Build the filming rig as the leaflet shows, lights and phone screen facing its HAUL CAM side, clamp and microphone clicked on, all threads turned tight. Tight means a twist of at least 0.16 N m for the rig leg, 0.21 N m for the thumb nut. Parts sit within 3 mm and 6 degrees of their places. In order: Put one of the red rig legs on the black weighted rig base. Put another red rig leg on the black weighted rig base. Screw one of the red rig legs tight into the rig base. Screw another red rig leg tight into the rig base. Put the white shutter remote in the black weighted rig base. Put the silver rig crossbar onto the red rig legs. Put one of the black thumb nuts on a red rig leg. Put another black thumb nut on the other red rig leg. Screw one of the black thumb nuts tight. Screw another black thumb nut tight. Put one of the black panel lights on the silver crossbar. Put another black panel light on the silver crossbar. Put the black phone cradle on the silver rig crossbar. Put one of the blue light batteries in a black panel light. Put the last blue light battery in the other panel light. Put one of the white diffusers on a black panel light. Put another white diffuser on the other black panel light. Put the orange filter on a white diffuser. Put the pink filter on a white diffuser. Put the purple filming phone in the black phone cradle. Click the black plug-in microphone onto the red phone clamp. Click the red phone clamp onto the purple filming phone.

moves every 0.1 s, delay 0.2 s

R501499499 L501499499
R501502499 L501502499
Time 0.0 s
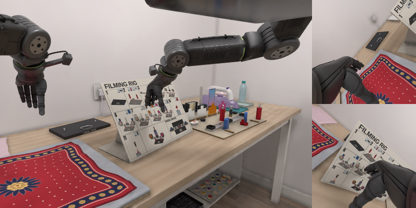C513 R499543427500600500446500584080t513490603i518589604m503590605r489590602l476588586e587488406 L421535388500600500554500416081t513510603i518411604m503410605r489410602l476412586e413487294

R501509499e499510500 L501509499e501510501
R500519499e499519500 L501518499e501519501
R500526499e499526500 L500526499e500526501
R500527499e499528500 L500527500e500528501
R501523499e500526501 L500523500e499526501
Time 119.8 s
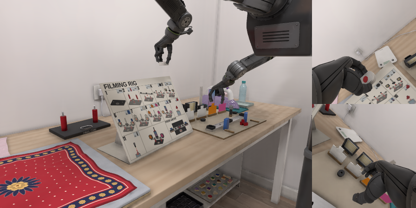C513 R587562528499600500434500575053t513506604i520572606m506572605r492534555l482533550e668484530 L509505492500600500574500433025t513479604i520441605m505441605r491465547l482465542e492437412

R532522482
R520513489
hold
hold
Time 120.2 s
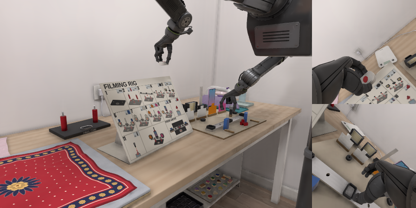C513 R599570522499600500434500575053t513506604i520572606m506572605r492534555l482533550e675485527 L509505492500600500574500433025t513479604i520441605m505441605r491465547l482465542e492437412

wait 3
R500499498
R499499498
hold
hold
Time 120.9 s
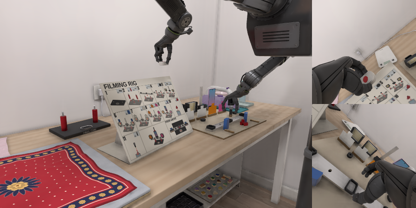C513 R600570522500600500434500575053t513506604i520572606m506572605r492534555l482533550e675485527 L509505493500600500574500433025t513479604i520441605m505441605r491465547l482465542e492437412

hold
R498515499501498500500
R496529499
R496540498500498499500
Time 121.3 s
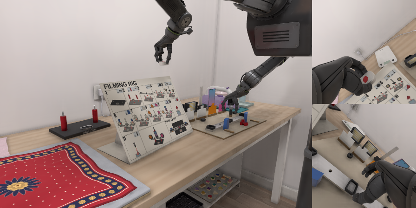C513 R599571522500600500434500575053t513506604i520572606m506572605r492534555l482533550e674486527 L509505493500600500574500433025t513479604i520441605m505441605r491465547l482465542e492437412

R497538498t500504500i500498500m500497500
R499527498t500510500i500492500m500492500e487514499
Rt500513500i500489500m500488500
Rt500511500i500489500m500489500
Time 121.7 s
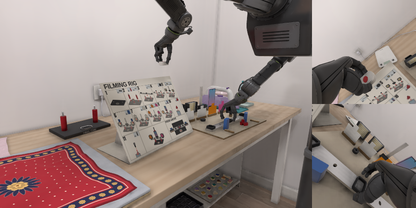C513 R598584522500600499432501574046t513510604i520569606m506569605r492534555l482533550e670493526 L508505493500600500574500433025t513479604i520441605m505441605r491465547l482465542e492437412

Rt500505499i499499499m500499499l501500500
Rt501515496i499496498m499495497r500500498l501500498
Rt502526492i499490497m499490495
Rt502526492i499488498m499488496r500500498
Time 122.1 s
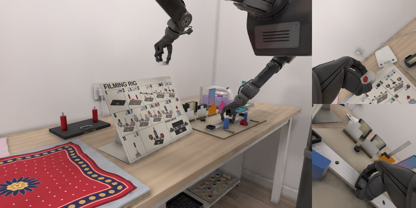C513 R598585522501600500432501574034t513517604i520564605m505564605r492534555l482533549e669493526 L509505492500600500574500433025t513479604i520441605m505441605r491465547l482465542e492437412

Rt502527491i499484497m500485496r500500498l500500498
Rr500500498
R500497499m500485496r500500498l500500498
R501485499r500500498l500501498
R501470499
R500452499t503528491r500500498l500501498
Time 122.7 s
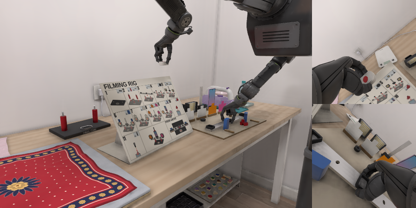C513 R598585522501600500432501574032t513518604i520562605m506563605r492534551l482533546e669493526 L509505493500600500574500433025t513479604i520441605m505441605r491465547l482465542e492437412

R500439499501499500500
R497432499 Lt500489497i499504500m501505499r500499500
R493430500500498500500r500501499l500501499
R485432501500497500500e507472505
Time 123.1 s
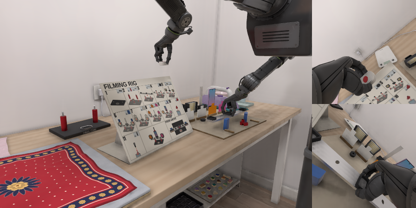C513 R598569522500600500432500574032t513517604i520562605m506562605r492534549l482535544e675484527 L509505493500600500574500433025t513479604i520440605m505441605r491465547l482465542e492437412

R477435503500495500500e498476508
R470438505500494500500
R465441508500494500500r500501499
R460444513500494501500
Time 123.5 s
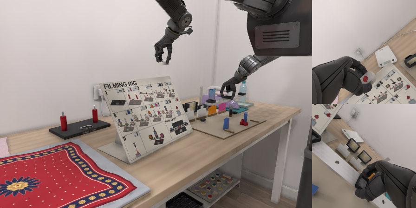C513 R593548523500600500430500571032t513517604i520562605m506562605r492535548l482536543e676475529 L509505493500600500574500433025t513478604i519440606m506440605r491464547l482465542e492437412

R457448519500494501500
R454454525500495501500
R452459530500496500500e463487516
R451463533500496500500
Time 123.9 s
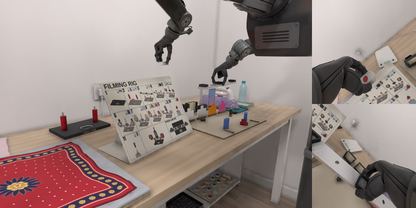C513 R578528529500600500425500566032t513517604i520562605m506562605r492536547l482536543e669472533 L509505493500600500574500433025t513478604i519440606m506440605r491464547l482465542e492437412

R450465535
R451467536501496501500
R451467536501497501500
R452468535501497501500
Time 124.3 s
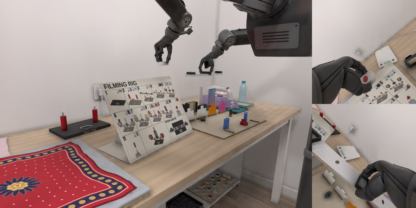C513 R564519539501600499422501563032t513517604i520562605m506562605r492536547l482536543e655468538 L508505493500600500574500433025t513478604i519440606m506440605r491464547l482465542e492437412

R453469534501497501500
R459473530501497501500e460489502 L500499499500500499500
R468478524
R481485514501499501500
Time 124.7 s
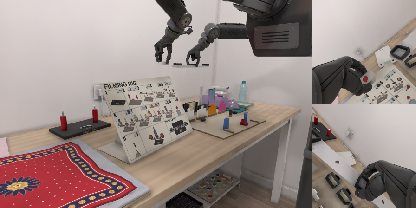C513 R548509551500600499420501560032t513517604i520562605m506562605r492536547l482536543e641465540 L509505493500600500574500433025t513478604i519440606m506440605r491464547l482465542e492437412

R492493506 L501499498500500500500t501490498i499505499m499506498
L502499498
hold
hold
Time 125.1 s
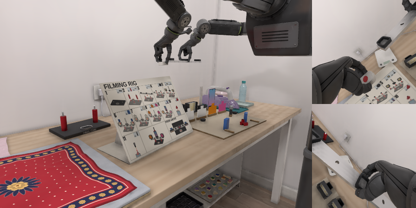C513 R541504556500600499419500558032t513517604i520562605m506562605r492536547l482536543e636463540 L508505493500600500574500433025t513478604i519440605m506441605r491464547l482465542e492436412

R500499499
Rt504529490 B501502500
B504508499
B509517498
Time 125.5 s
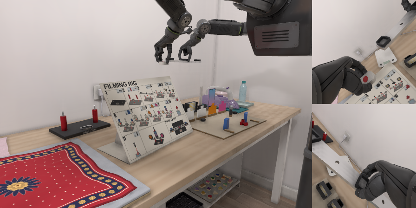C513 R541505557500600500419500558032t513517604i520562605m506562605r492536547l482536543e636463540 L509505493500600500574500433025t513478604i519440605m505441605r491464547l482465542e492436412

B514527496
B518535495
B522543495
B525549494
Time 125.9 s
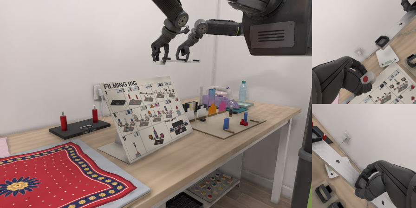C513 R534505555499600500419500559032t514517604i520562605m506562605r492536547l482536543e626463536 L501505491500600500573500432025t513478604i519440605m505441605r491464547l482465542e481437410

B528555493
B530559492
B532562492
B533563492
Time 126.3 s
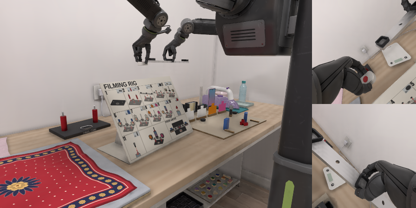C513 R513505550500600500420500561032t514517604i520562605m506562605r492536547l482536543e605463529 L479505487500600500572500431025t513478604i519440605m505441605r491464547l482465542e457436406

B533563492
B532561492
B530559493
B528554493
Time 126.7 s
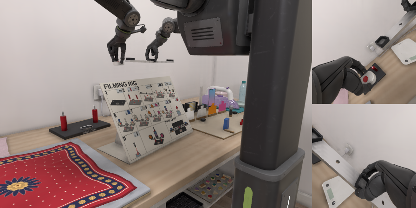C513 R487505545500600500422500562032t514517604i520562605m506562605r492536547l482536543e579463522 L452505482500600500570500429025t513478604i519440605m505441605r491464547l482465542e429436403

B525549494
B522542495
B518535496
B513526496
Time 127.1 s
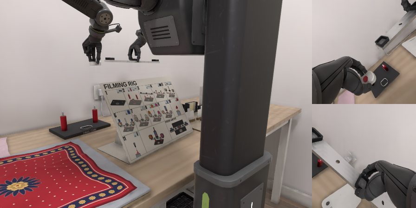C513 R464505540500600500423500564032t514517604i520562605m506562605r492536547l482536543e558463517 L427505479501600500569500428025t513478604i519440605m505441605r491464547l482465542e406436400

R504498500t502529490m499486495 B508517497
hold
hold
hold
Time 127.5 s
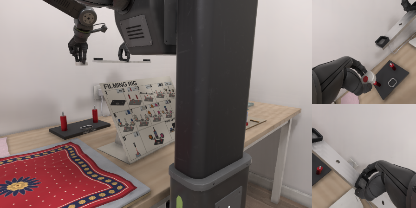C513 R456505539500600500424500565032t514517604i520562605m505562605r492536547l482536543e551463515 L419505478501600500568499427025t513478604i519440605m505441605r491464547l482465542e397436399

hold
hold
hold
hold
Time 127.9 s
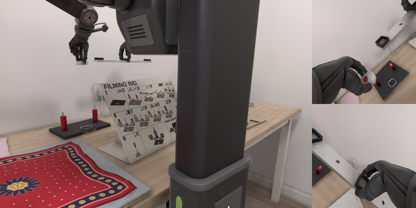C513 R458504539499600500424500565032t513517604i520562605m505562605r492536547l482536543e551463515 L421505478500600500568500427025t513478604i519440605m505441605r491464547l482465542e398436399

hold
hold
hold
hold
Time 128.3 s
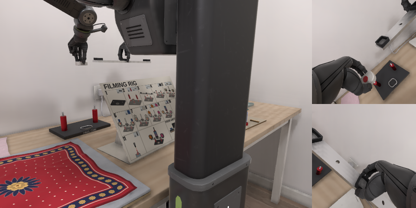C513 R457505539500600500424500565032t513517604i520562605m505562605r492536547l482536543e551463515 L420505478500600500568500427025t513478604i519440605m505441605r491464547l482465542e397436399

hold
L499513501
L498528504500499500500
L498545508
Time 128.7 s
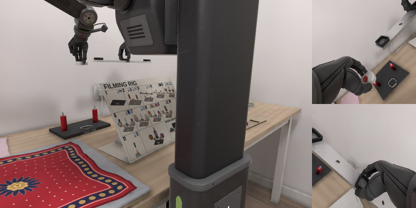C513 R457505539500600500424500565032t513517604i520562605m505562605r492536547l482536543e551463515 L420505478500600500568500427025t513478604i519440605m505441605r491464547l482465542e397437399

L497556510500498500500e502532523
Rt501529490 L496563511e504537525
L496566512500498500500e505540524
L496568512e508544525
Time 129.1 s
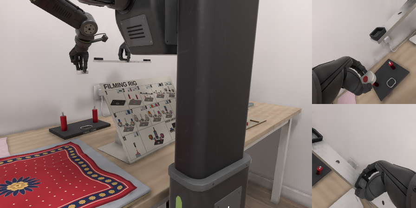C513 R457505539500600500424500565032t513517604i520562605m505562605r492536547l482536543e551463515 L419520481501600499569499428025t513478604i519440605m505441605r491464547l482465542e398446406

Re497500500 L496568512501498500500t500490497i500505499e510545524
L495568511501498500500e512546521
L495567512501498500500e515546520
L495566512501498500500e518547519
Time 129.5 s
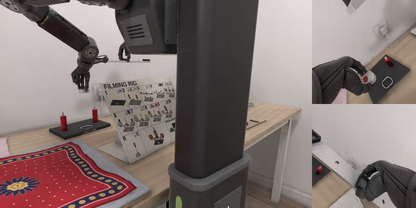C513 R457505539500600500424500565032t512517604i520562605m505562605r492536547l482536543e551463515 L417542486501600499571498429025t513478604i519440605m505441605r491464547l482465542e401460414

L496564511
L497555509501498501500
L498544507e517542506
L499527504e511530501
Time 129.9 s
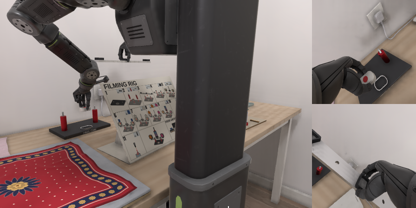C513 R457505539500600500424500565032t512517604i520562605m505562605r492536547l482536543e551463515 L416564490502600498572498431025t513478604i519440605m505441605r491464547l482465542e407475420

hold
L499503499501500500500
Rt504529490i498486497
hold
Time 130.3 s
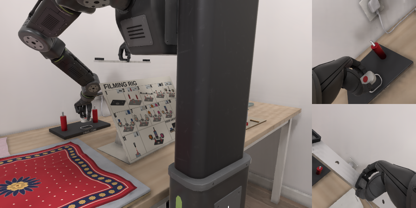C513 R457505539500600500424500565032t512517604i520562605m505562605r492536547l482536543e551463515 L415573492501600499573499432025t513478604i519440605m505441605r491464547l482465542e409483420

hold
L500508499501499500500
L500516500501499501500
L500520500
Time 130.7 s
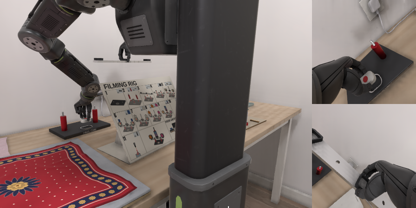C513 R457505539500600500424500565032t513518604i520562605m505562605r492536547l482536543e551463515 L415573492501600499573499432025t513478604i519440605m505441605r491464547l482465542e409483420

L501517499
L500513498
L500510498
L500506499
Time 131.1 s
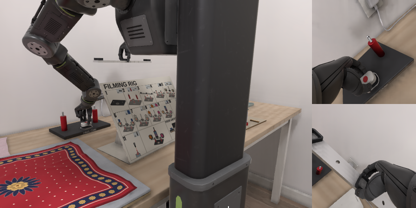C513 R457505539500600500424500565032t513518604i520562605m505562605r492536547l482536543e551463515 L415579492500600500574500432025t513478604i519440605m505441605r491464547l482465542e412488420

L501503499
hold
hold
hold
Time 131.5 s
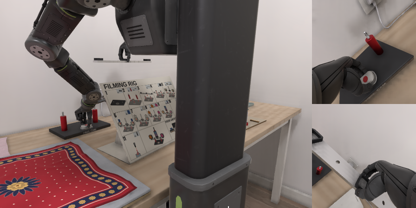C513 R457505539500600500424500565032t513518604i520562605m505562605r492536547l482536543e551463515 L415582492500600500573500432025t513478604i519440605m505441605r491464547l482465542e413489420

hold
Rt502528490 L500500498t500493498i500503499m500504498
L500500498501499500500t500497500i500501500m500501500
Lt500501500i500499500m500499500
Lt500501500i500498500m500498500
Lt500501500i500498500m500498500
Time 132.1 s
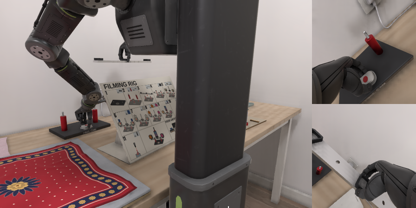C513 R457505539500600500424500565032t513518604i520562605m505562605r492536547l482536543e551463515 L415582492500600500574500433027t512480604i519440605m505441605r491464547l482465542e413489420

Lt500502500i500497500m500497500
L500497499t500505500i500496500m500495501r500501501l500501501
L500484499t500505500r500500503l501502502
L499469498t500504500r500502505l500501503e488478499
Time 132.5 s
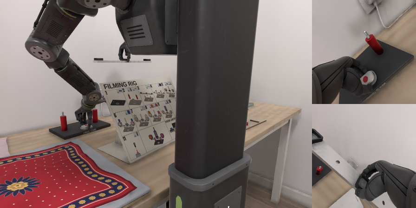C513 R457505539500600500424500565032t513518604i520563605m505562605r492536547l482536543e551463515 L415582492500600501574500433033t512483604i519436605m505437605r491464547l482465543e413490420

L497452496r500501503l500501503e481465496
L494441493l500501505
L490434490r500500502
L486432487e475455479
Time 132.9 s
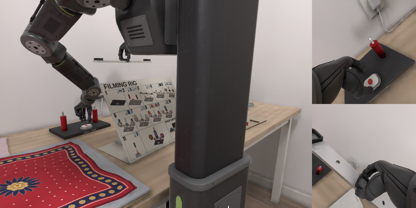C513 R457505539500600500424500565032t513518604i520563605m505562605r492536547l482536543e551463515 L415572492500600501574501433039t512486604i519435605m505434605r492466552l482467546e407480418

L484431486e477454476
R499499497t501528491 L483432485t500501500r500500502l501500501e480453475
R492506492 L482432484e483456473
R482515485 L482432484e486457472
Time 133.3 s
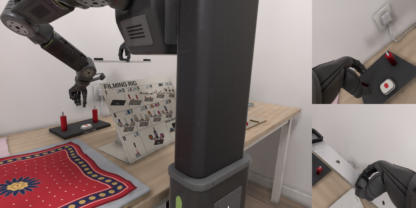C513 R457505539500600500424500565032t513518604i520563605m505562605r492536547l482536543e551463515 L410550488500600501574501433039t512486604i520434605m505434605r492466553l482467549e399465411

R471525476 L482432484
R462534470501499499500 L482433485
R458538466 L483433485
R456539465 L483435485e496468472
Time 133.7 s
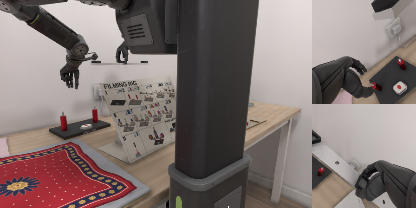C513 R451510535500600500424500565032t512517604i520562605m505562605r492536547l482536543e543467514 L404528484500600501574501433040t512487604i520434605m505434605r492466555l482467550e395452401

R456540464 L486443487e498472476
R456540464500499500500 L489454489e500478482
R456540465 L494471493
R456540465501499500500
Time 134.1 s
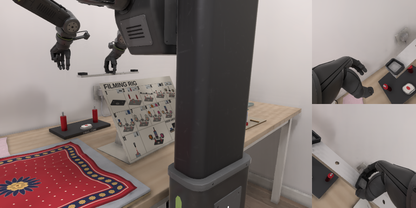C513 R436524524501600500423501564032t512517604i520562605m505562605r492536547l482536543e528474511 L399508479500600501574501433040t512487604i520434605m505434605r492466555l482467550e393442392

R456540465501499500500e450521471
R456539465e451519467
R458538465501499500500
R460537466
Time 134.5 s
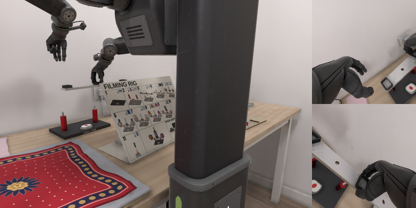C513 R422538513502600500422501563032t512517604i520562605m505562605r492536547l482536543e512481502 L397503478500600501574500433040t512487604i520434605m505434605r492466555l482467550e394441390

R465531471
R472525476
R483515485501499501500t504529490
hold
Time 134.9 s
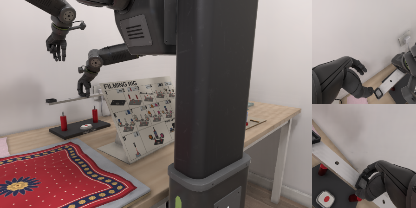C513 R408550502503600500422502562032t512517604i520562605m505562605r492536547l482536543e498487489 L397503478500600501574500433040t512487604i520434605m505434605r492466555l482467550e394441390

hold
hold
hold
hold
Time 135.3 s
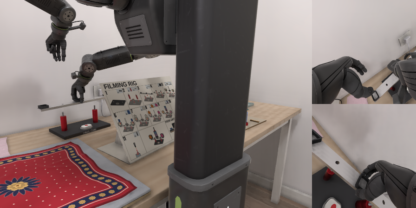C513 R405553500502600501421501562032t512517604i520562605m505562605r492536547l482536543e496488486 L397503478500600501574500433040t512487604i520434605m505434605r492466555l482467550e394441390

hold
hold
R503498500 L503498500
hold
